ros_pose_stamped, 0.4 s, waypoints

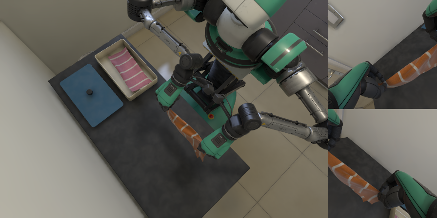R 482 64 204, 0 0 -100, 100 7 0, 0, tips 16 40 122, 16 55 124, 6 45 63, -10 43 56, -22 42 51. L 477 269 205, 0 0 -100, -100 2 0, 0, tips 16 -41 122, 17 -56 124, 7 -45 63, -10 -43 56, -22 -42 51. Base. Camera 675 260 936, -22 -26 -94, -78 63 1
right_pose: {position: {x: 0.4825, y: 0.0641, z: 0.2041}, orientation: {x: 0.681, y: 0.732, z: 0.000, w: 0.002}}
right_gripper: {position: 0.0000}
right_thumb: {thumb_x: 0.0160, thumb_y: 0.0403, thumb_z: 0.1223}
right_index: {index_x: 0.0163, index_y: 0.0555, index_z: 0.1238}
right_middle: {middle_x: 0.0062, middle_y: 0.0448, middle_z: 0.0626}
right_ring: {ring_x: -0.0098, ring_y: 0.0425, ring_z: 0.0558}
right_little: {little_x: -0.0220, little_y: 0.0418, little_z: 0.0510}
left_pose: {position: {x: 0.4775, y: 0.2690, z: 0.2046}, orientation: {x: -0.701, y: 0.713, z: 0.001, w: 0.002}}
left_gripper: {position: 0.0000}
left_thumb: {thumb_x: 0.0164, thumb_y: -0.0411, thumb_z: 0.1222}
left_index: {index_x: 0.0168, index_y: -0.0563, index_z: 0.1238}
left_middle: {middle_x: 0.0065, middle_y: -0.0446, middle_z: 0.0627}
left_ring: {ring_x: -0.0101, ring_y: -0.0430, ring_z: 0.0560}
left_little: {little_x: -0.0220, little_y: -0.0421, little_z: 0.0508}
base: {forward: 0.0000, left: 0.0000, turn_left: 0.000}

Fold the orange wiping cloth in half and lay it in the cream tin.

right_pose: {position: {x: 0.4675, y: -0.0409, z: 0.2009}, orientation: {x: 0.684, y: 0.729, z: -0.004, w: 0.001}}
right_thumb: {thumb_x: 0.0164, thumb_y: 0.0451, thumb_z: 0.1206}
right_index: {index_x: 0.0173, index_y: 0.0510, index_z: 0.1219}
right_middle: {middle_x: 0.0061, middle_y: 0.0443, middle_z: 0.0630}
right_ring: {ring_x: -0.0100, ring_y: 0.0420, ring_z: 0.0560}
right_little: {little_x: -0.0213, little_y: 0.0410, little_z: 0.0519}
left_pose: {position: {x: 0.4631, y: 0.1665, z: 0.2023}, orientation: {x: -0.698, y: 0.716, z: 0.001, w: -0.002}}
left_thumb: {thumb_x: 0.0163, thumb_y: -0.0439, thumb_z: 0.1213}
left_index: {index_x: 0.0174, index_y: -0.0516, index_z: 0.1223}
left_middle: {middle_x: 0.0065, middle_y: -0.0447, middle_z: 0.0626}
left_ring: {ring_x: -0.0106, ring_y: -0.0427, ring_z: 0.0559}
left_little: {little_x: -0.0214, little_y: -0.0413, little_z: 0.0513}
base: {forward: -0.0001, left: 0.0002, turn_left: 0.000}
